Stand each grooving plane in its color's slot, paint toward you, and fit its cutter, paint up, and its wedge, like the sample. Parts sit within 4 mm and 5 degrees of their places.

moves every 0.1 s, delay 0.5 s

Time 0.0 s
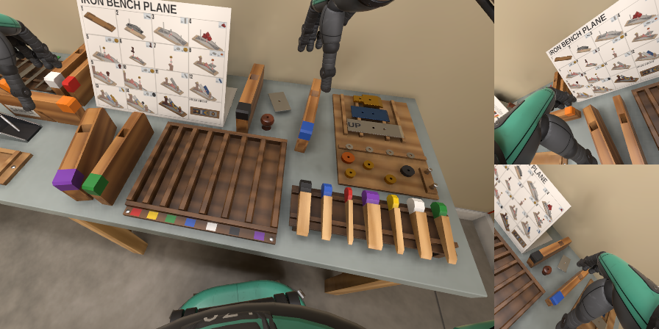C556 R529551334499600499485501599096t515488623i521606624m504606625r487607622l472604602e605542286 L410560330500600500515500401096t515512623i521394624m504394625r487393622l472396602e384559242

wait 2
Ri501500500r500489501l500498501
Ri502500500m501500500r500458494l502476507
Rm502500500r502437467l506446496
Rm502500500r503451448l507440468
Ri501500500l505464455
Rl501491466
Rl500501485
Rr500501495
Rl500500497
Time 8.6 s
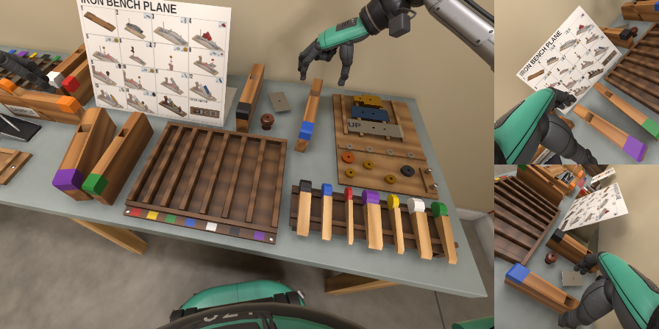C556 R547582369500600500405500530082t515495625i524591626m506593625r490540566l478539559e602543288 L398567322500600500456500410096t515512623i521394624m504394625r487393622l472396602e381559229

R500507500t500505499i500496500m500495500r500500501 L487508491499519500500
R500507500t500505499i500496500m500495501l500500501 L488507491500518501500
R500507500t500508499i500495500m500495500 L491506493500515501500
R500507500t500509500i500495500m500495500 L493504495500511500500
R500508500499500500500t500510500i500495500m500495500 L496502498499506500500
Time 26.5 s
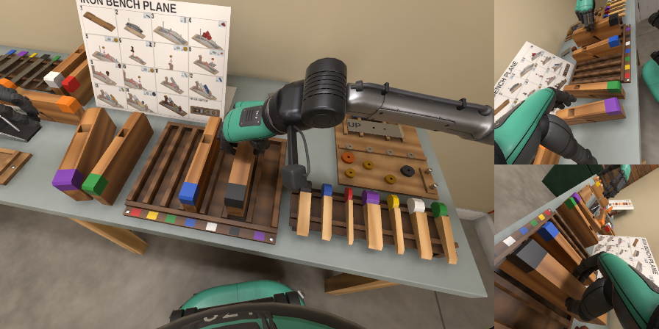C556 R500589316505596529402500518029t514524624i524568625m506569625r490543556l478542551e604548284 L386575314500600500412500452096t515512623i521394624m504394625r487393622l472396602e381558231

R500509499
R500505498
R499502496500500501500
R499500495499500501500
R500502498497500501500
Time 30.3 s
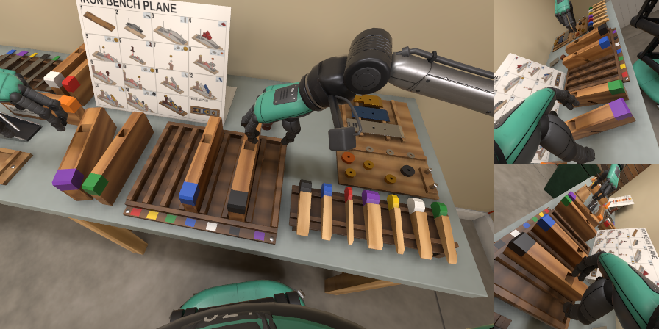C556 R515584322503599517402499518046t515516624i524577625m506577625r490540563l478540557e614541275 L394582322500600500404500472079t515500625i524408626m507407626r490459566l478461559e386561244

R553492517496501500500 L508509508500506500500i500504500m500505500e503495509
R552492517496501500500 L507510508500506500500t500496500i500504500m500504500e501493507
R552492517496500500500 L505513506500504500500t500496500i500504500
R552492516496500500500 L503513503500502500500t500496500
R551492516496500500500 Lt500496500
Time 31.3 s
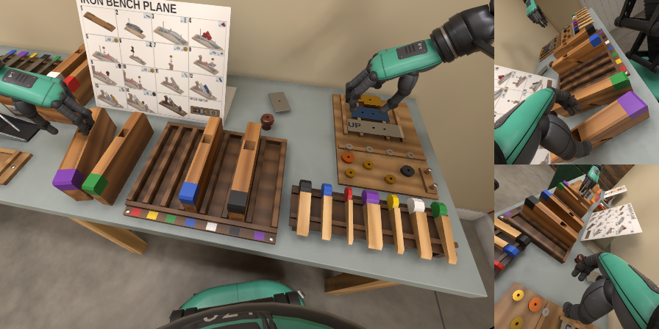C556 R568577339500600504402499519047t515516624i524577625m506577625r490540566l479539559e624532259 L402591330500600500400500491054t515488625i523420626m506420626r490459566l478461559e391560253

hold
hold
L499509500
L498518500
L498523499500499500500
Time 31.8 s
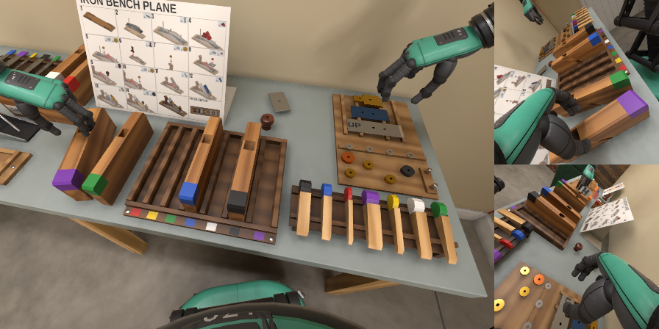C556 R584575344499600500402499519047t515516624i524577625m506577625r490540566l479539559e623533261 L402592330500600500400500491050t515486625i523421625m506421626r490459566l478461559e391560253

R500499500 L499519499
L499512499
L500504500
hold
Lt500497500i500503500m500503500
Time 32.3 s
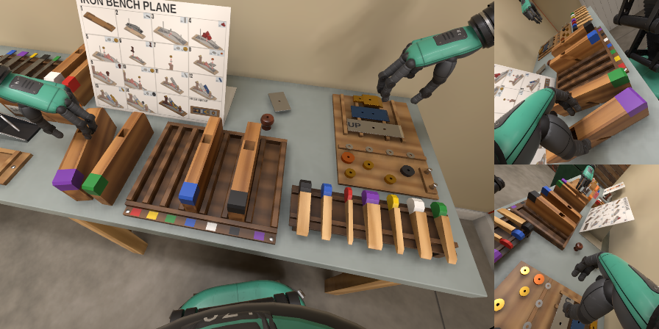C556 R584575344500600500402500519047t515516624i524577625m506577625r490540566l479539559e623533261 L401596330500600500400500491051t515486625i524420625m506421626r490459566l478461559e391561253

Lt500491500i500508500m500509500
Lt500497500i500501500m500502500
Lt501486497i500506499m500506498r500500498l501500499
Lt500497500i500504500m500501500r500501500l501500500
Lt499497500m500500501r500500501
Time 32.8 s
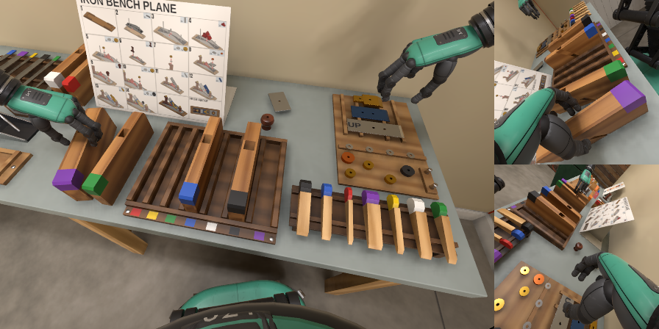C556 R584574344500600500402500519047t515516624i524577625m506577625r490540566l479539559e623533261 L401601330500600500401500490051t515486625i524421625m506421626r490459566l478461559e392563252

Lt500494499i500503500m500504499r500500501
Lt501480495i499509498m499510497r500500498l500500498
Lt503469489i498515496m499515494r500500497
Lt503469489i498515496m499515495r500500497l500500497
Lt503468488i498517495m500517494r500500497
Lr500500497l501500498
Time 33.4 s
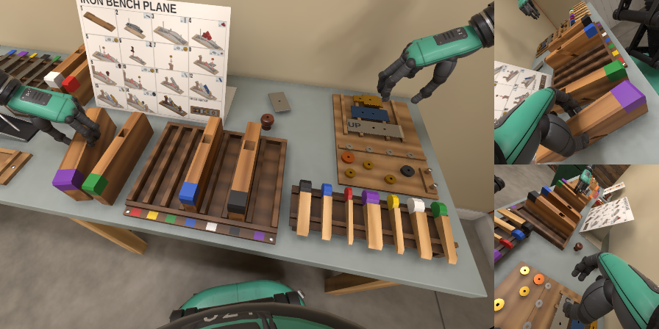C556 R584574344500600500402500519047t515516624i524577625m506577625r490540566l479539559e623533261 L401601330500600500401500490036t515478624i524427626m506426626r490460566l479461559e392563252

Lr500500497l501499498
Lt503469489m499516495r500500497l500499498
Lt503470489i499516496m499515495l500500498
Lt503471490i499515496r499499497l500500498
L500493500t503473491i499514497m500514496l500499498
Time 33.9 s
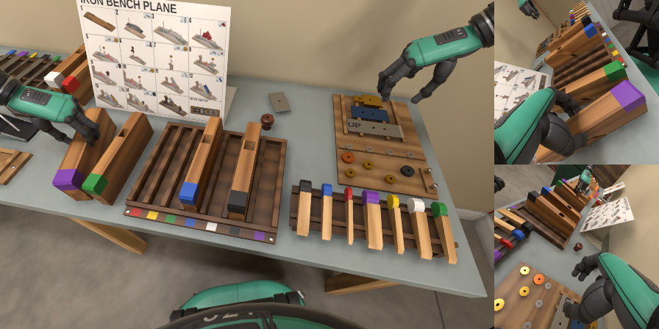C556 R584574344500600500402500519047t515516624i524577625m506577625r490540566l479539559e623533261 L401601330500600500401500490032t515475624i523428625m506428625r491460562l479460556e392563252

L500481500t503474492m500513496
L500464500t502475492i499513497r500499499l500499499
L500447500t502477493m499512496r500498499
L505441499t502478493i499512497e491476506
L512442498500501500500t502479494m499511497e490473503
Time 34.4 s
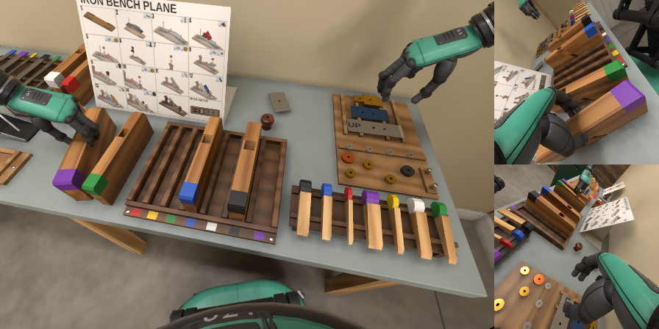C556 R584574344500600500402500519047t515516624i524577625m506577625r490540566l479539559e623533261 L401601330500600500401500490032t515475624i524428625m506428625r490460558l479460553e392563252

L526457495500502500500e492481500
L543476493501503500500e497496498
L555493491501504499500e502508498
L559498491501504499500e506511501
L560498491501504499500t502477493
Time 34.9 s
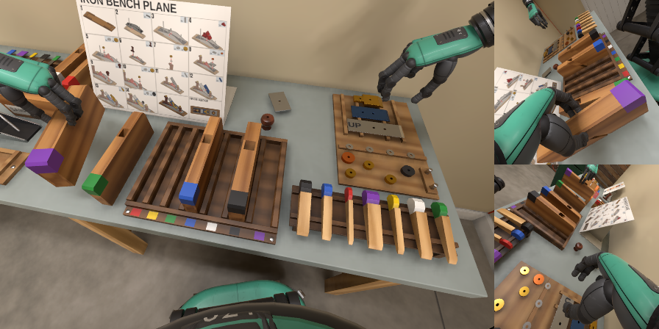C556 R584574344500600500402500519047t515516624i524577625m506577625r490540566l479539559e623533261 L402580330500600500401500490033t516475624i524428625m506428625r490458556l478458551e389557254

L560498491502504500500
L559498491502504499500
L559498491501504499500t502476492i498512497m500512496
L559498490501504499500
L559497491502504499500
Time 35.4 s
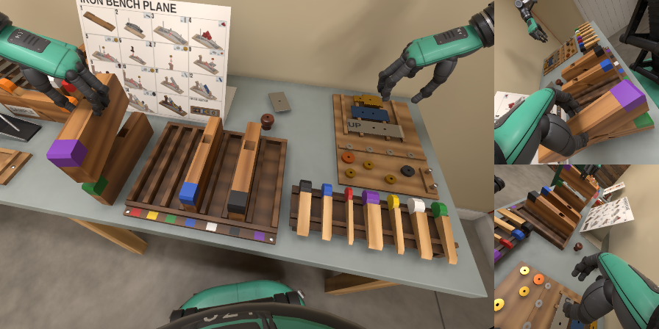C556 R584574344500600500402500519047t515516624i524577625m506577625r490540566l479539559e623533261 L426572327500600502400500496033t516476624i524428625m506428626r490457556l478458551e388555254

L559497491502504500500
L559498491501504500500
L559498490501504500500t502475492i499513497
L559498490502504499500
L559498490502504499500
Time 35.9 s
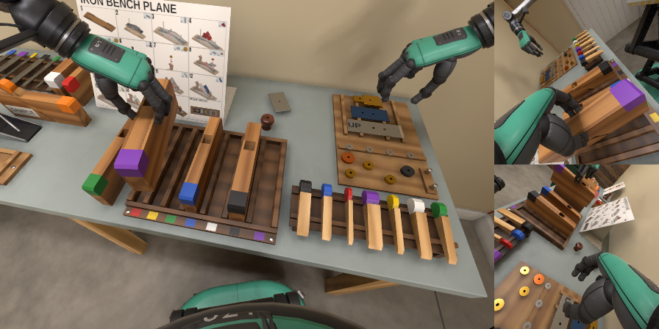C556 R584575344500600500402500519047t515516624i524577625m506577625r490540566l479539559e623533261 L456572323500600504400500503033t516476624i523428625m507428626r490457556l478458551e395560259

L559498490502504499500
L558498491502504500500
L558500490502504500500
L548509492501503499500
L532526494501502499500t502476493
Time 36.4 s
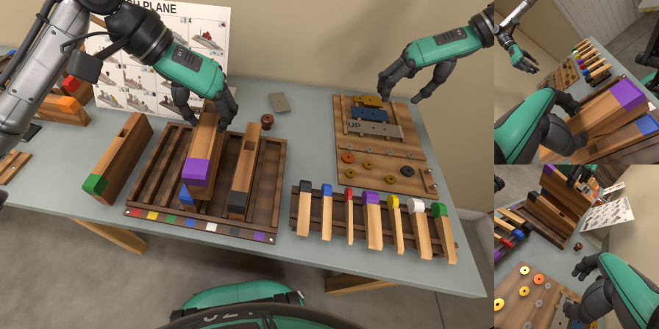C556 R584575344500600500402500519047t515516624i524577625m506577625r490540566l479539559e623533261 L485572319500600506400500510033t516476624i524428625m507428626r490457556l478458551e408563269

L515536498e503513494
L504534499
L499523500
hold
Lt501477493i498512497m499511496
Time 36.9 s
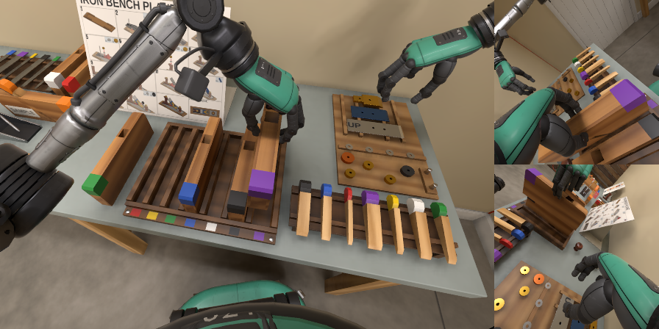C556 R584575344500600500402500519047t515516624i524577625m506577625r490540566l479539559e623533261 L513575315501600508401499516033t516476624i524428625m507428626r490457556l478458551e426563278

hold
L499499500t502478493
Lt502477493
L498501498502501499500t502476492i499513497
L498503496504501499500t501475492m500512496
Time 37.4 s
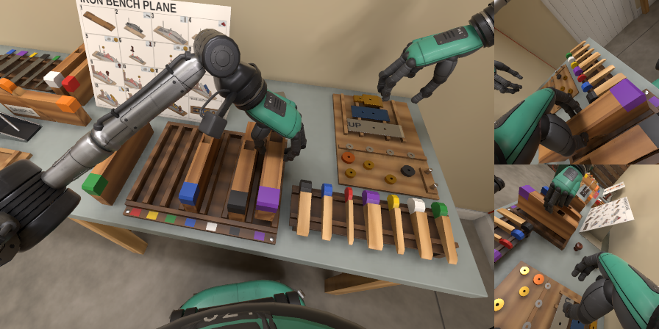C556 R584574344500600500402500519047t515516624i524577625m506577625r490540566l479539559e623533261 L515588314501600508401500517033t516476624i524428625m507428626r490457556l478458551e426568275

L498506497504501499500
L500507498
L500510500
L500511500
L499508499
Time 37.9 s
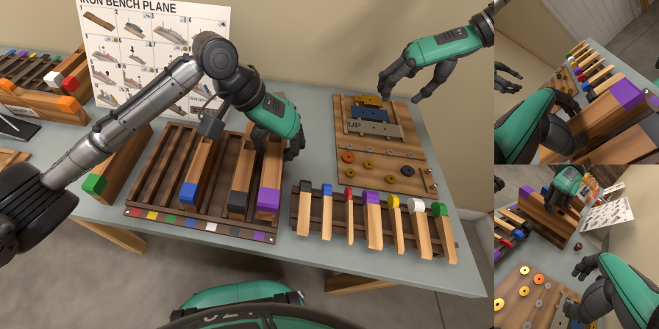C556 R584574344500600500402500519047t515516624i524577625m506577625r490540566l479539559e623533261 L515588314502599510401500517033t516476624i523428625m506428626r490457556l478458551e426568275

L499505498
L499502496
L500501495499500500500
L500501498497500500500
L501503503495500501500
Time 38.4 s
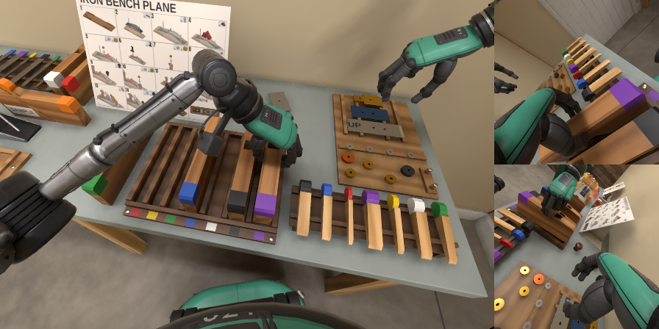C556 R584574344500600500402500519047t515516624i524577625m506577625r490540566l479539559e623533261 L515594314503599513402500518033t516476624i523428625m507428626r490457556l478458551e424571273

L501505505494500501500
L501505505495500501500
L501502503
Lt502476493m499511497
hold
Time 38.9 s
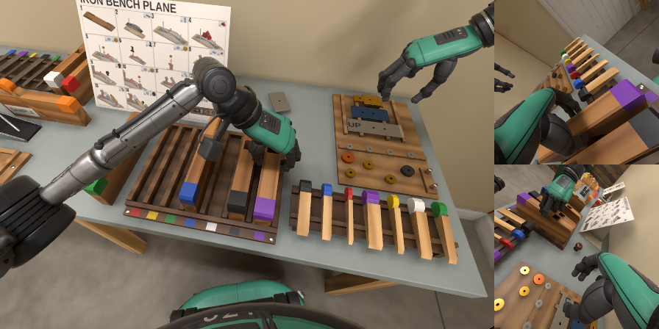C556 R584574344500600500402500519047t515516624i524577625m506577625r490540566l479539559e623533261 L514596313503599510402501518033t516476624i523428625m506428626r490457556l478458551e424572272

hold
R489500503500502500500 L500501500t501482495i499509498m500508497
R476501507500504500500t500501500e497500507 L500499500t500494498i500503499m500503499
R461501512500505500500t500506500i500498500m500498500r500500499 L499492500t500501500i500499500m500499500
R452501515500507500500t500502500r500500501 L499483500
R445501516500508500500t500506500i500497500m500497500r500500499 L498477500t500501500i500499500m500499500
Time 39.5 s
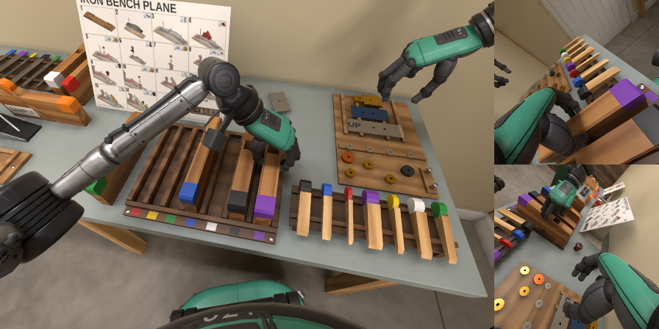C556 R584574344500600500402500519047t515516624i524577625m506577625r490540566l479539559e623533261 L515598315501600504402501518033t516476624i523428625m506428626r490457556l478458551e427572273

R444501516501508500500t500499500i501500500m501500500r500500501 L495477500500499500500t500503500i500498500m500498500r500501501l500501501
R444501516501507500500i500499500m501500500 L481481500499497500500t500509500i500492500m500493500r500503503l500500503
R445501517501508500500t500498500m500499500e480505528 L466485500499495500500i500494500r500502506l501502505
R444501517501508500500m500499500e478504528 L452490500499493500500i500497500l500501503
R444501517501508500500t500501500i500499500m500499500e475504528 L446493499499492500500m500499499r500500503l501502503
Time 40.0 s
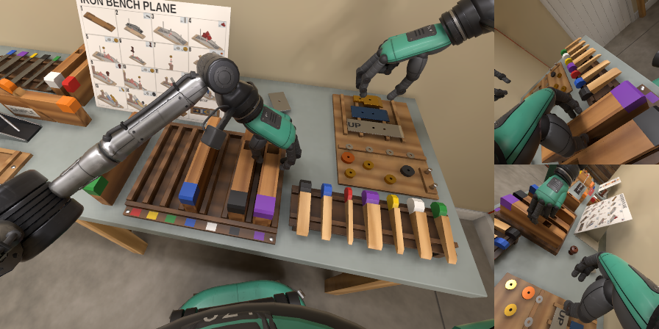C556 R570575348500600499403500526042t515519624i524576625m506576625r490540566l479539559e621534267 L515595315502600504402501518036t515477624i523427625m506427626r490457556l478458551e427571274

R444501516501508500500t500505500i500498500m500499500r500500499e471504529 L444494500499491500500r500500502l501501503
R445501516501508500500t500502500e469503528 L444493500499491500500r500500502
R445501516501508501500t500506499i500497499m500497499e466502527 L444494500499492500500r500500502l500500502
R445502517501508501500t500499500i500499500m500499500e463501526 L443495500499492501500r500500502
R446501517501508500500t500503500i500499500m500499500 L443494501499492501500r500500502
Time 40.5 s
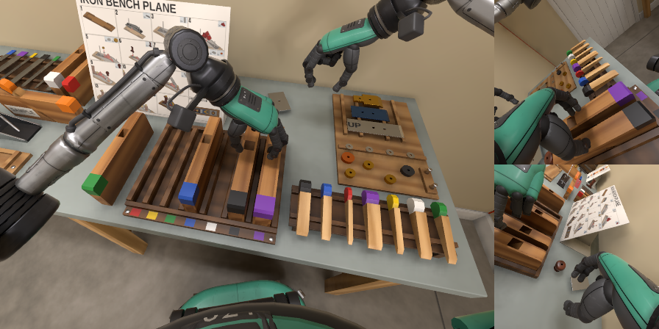C556 R542576356500600499408501539041t515519624i524575625m506574625r490540566l479539559e611538280 L503586315501600504401501511050t515485624i523420625m506420626r490460561l478460556e418568271

R448502516501507500500t500498501i500500501m500500501 L444495500499491500500
R457501513501506500500t500499500 L444494500499491500500
R469501509501505500500 L444494500499492500500
R485500505 L444494500499492500500
R495500502 L444495500499491500500
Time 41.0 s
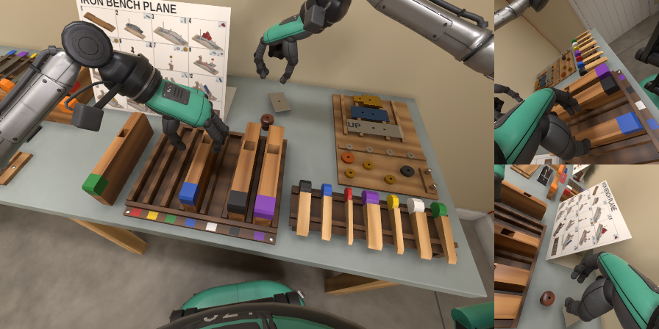C556 R514577364500600499414500551033t515523624i524571625m506572624r490540566l479539559e594540295 L474584314501600503400501496051t515486624i523421625m506420625r490460565l479461559e399566258

L444494500499491501500
L444494500499492501500
L444494499499492501500
L444495499499492500500
L444495500499491500500
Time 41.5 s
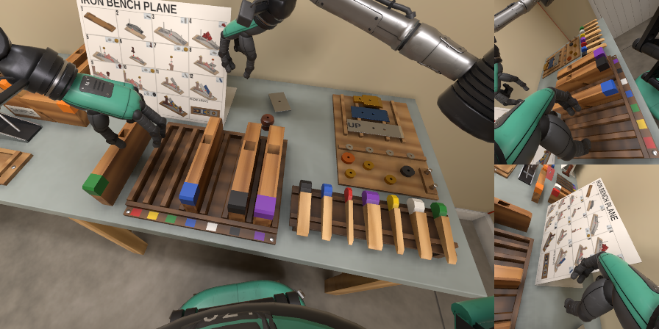C556 R494578369500600499419500559035t515522624i524572626m506572625r490540566l479539559e578539302 L446581314501600502402501481051t515486624i523421625m506420625r490460566l479461559e386560243

L444494500499491500500e492483486
L445494500499492501500
L447494500499492501500
L457496499499494500500
L469497499500495500500
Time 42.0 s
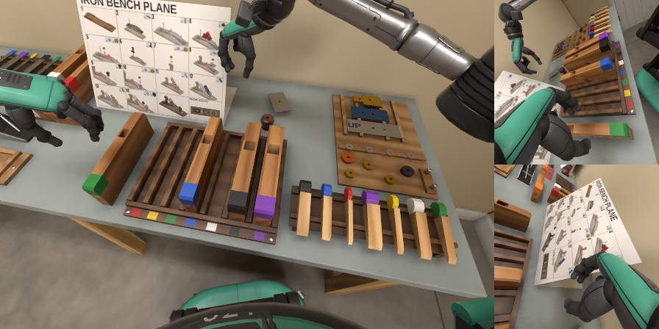C556 R494578370500600500419500559035t515522624i524572626m506572625r490540566l479539559e578540302 L417578314500600501406501467051t515486624i523421625m506420625r490460566l479461559e378552230

L484498500
L494499500500499501500
hold
hold
hold
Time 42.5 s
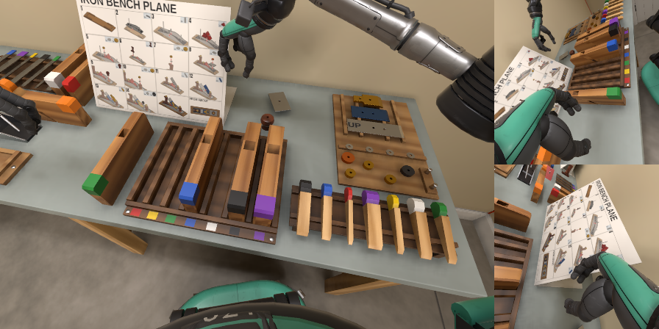C556 R494578370500600500419500559035t515522624i524572626m506572625r490540566l479539559e578539302 L391575314501600500411501454051t515486624i523421625m506420625r490460566l479461559e376546226

B501501501
B502506502
B505512505
B508519508
B510525511
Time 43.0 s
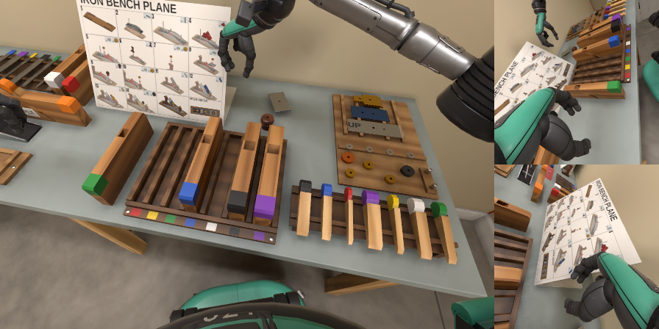C556 R494578370500600500419500559035t515522624i524572626m506572625r490540566l479539559e578539302 L386575314500600500412500452051t515486624i523421625m506420625r490460566l479461559e375545226

L498501501 B512532513
B515538516
B518544519
B519549521
B521554523
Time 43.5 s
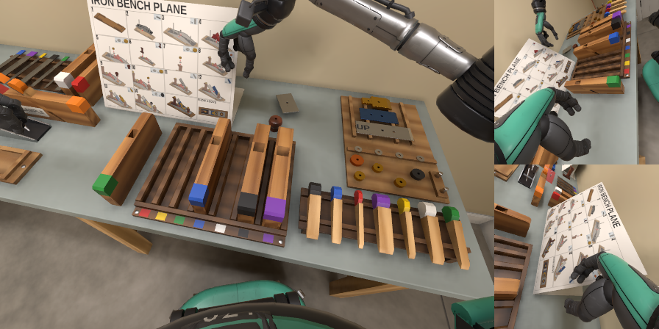C556 R494578370499600500419500559035t515522624i524572626m506572625r490540566l479539559e579539302 L386575314500600500412500452051t515486624i523421625m506420625r490460566l479461559e376545226

B523559525
B524563526
B525566528
B526569529
B527571530
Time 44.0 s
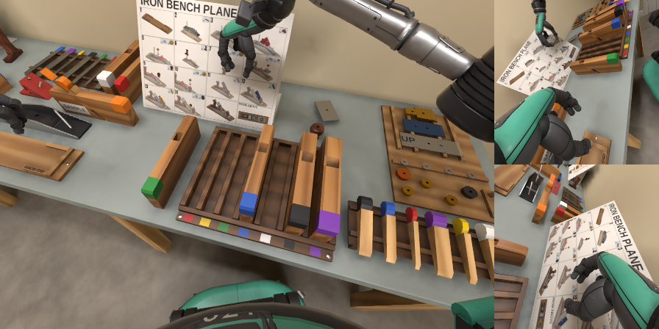C556 R494578370500600500419500559035t515522624i524572626m506572625r490540566l479539559e581539301 L386575314500600500412500452051t515486624i523421625m506420625r490460566l479461559e378545226

B527572530
B528573531
B528573531
R500499499 B528572531
B527571530
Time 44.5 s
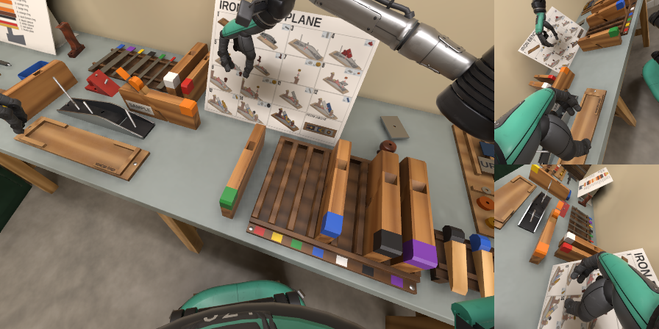C556 R494578370500600500419500559035t515522624i524572626m506572625r490540566l479539559e583539300 L386575314500600500412500452051t515486624i523421625m506420625r490460566l479461559e379545226

B527570529
B526567528
B524564527
B523560526
B522556524
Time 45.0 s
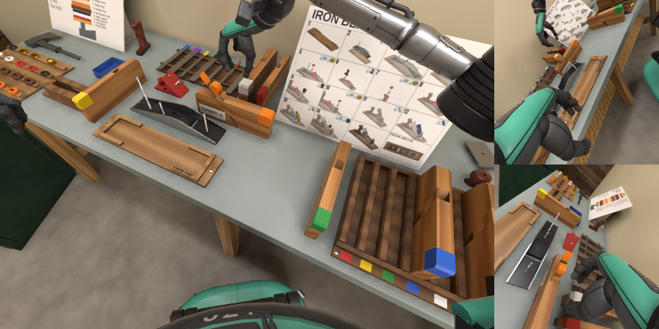C556 R494578370500600500419500559035t515522624i524572626m506572625r490540566l479539559e583539300 L386575314500600500412500452051t515486624i523421625m506420625r490460566l479461559e379545226

B520551522
B518547519
B516541517
B514535515
B511528513
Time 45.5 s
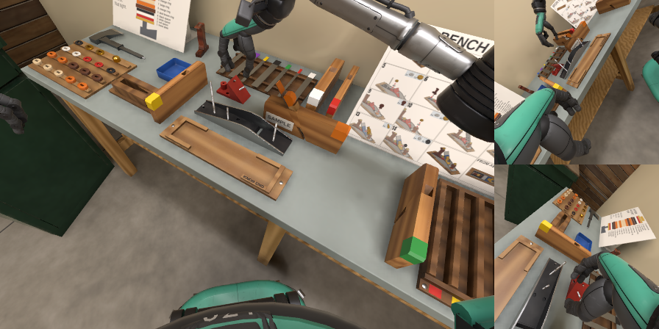C556 R494578370500600500419500559035t515522624i524572626m506572625r490540566l479539559e582539301 L386575314500600500412500452051t515486624i523421625m506420625r490460566l479461559e379545226

B509522509
B506515506
B503508503
hold
hold
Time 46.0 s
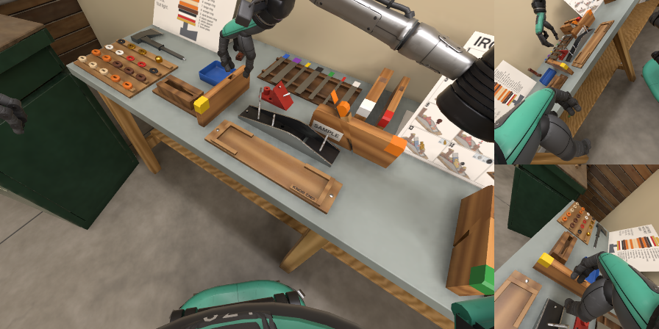C556 R494578370500600500419500559035t515522624i524572626m506572625r490540566l479539559e581539301 L387575314500600500412500452051t515486624i523421625m506420625r490460566l479461559e378545226

hold
hold
hold
hold
hold
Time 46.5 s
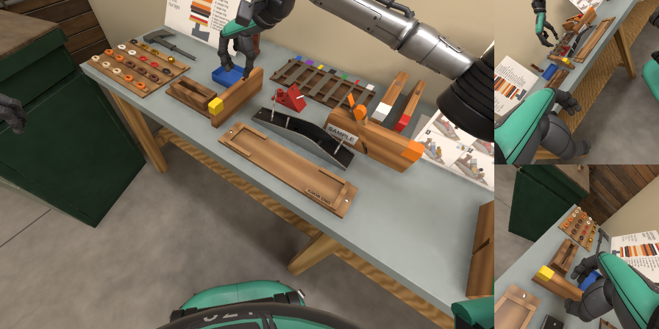C556 R494578370500600500419500559035t515522624i524572626m506572625r490540566l479539559e578539302 L386575314500600500412500452051t515486624i523421625m506420625r490460566l479461559e376545226

hold
R499505510
R497512521
R495521534
R495525540
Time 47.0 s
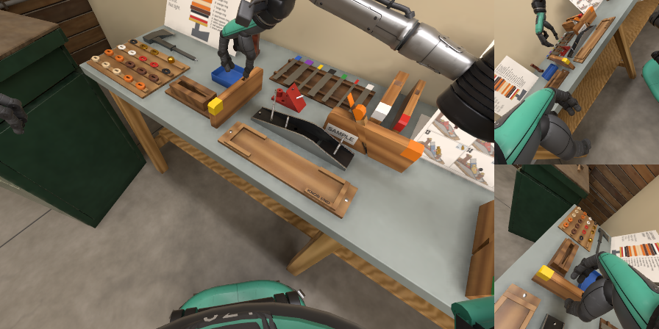C556 R494578370500600500419500559035t515522624i524572626m506572625r490540566l479539559e578539302 L386575314500600500412500452051t515486624i523421625m506420625r490460566l479461559e376545226

R496526532
R498522519
R499513508
hold
hold
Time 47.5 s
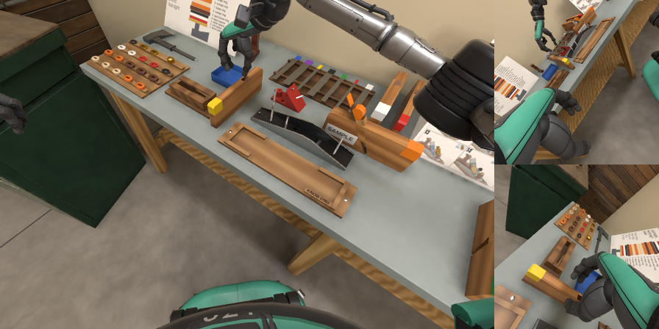C556 R493584379500600499419500559035t515522624i524572626m506572625r490540566l479539559e572541304 L386575314500600500412500452051t515486624i523421625m506420625r490460566l479461559e375545226

hold
hold
R502507500
R503514501
R503520501
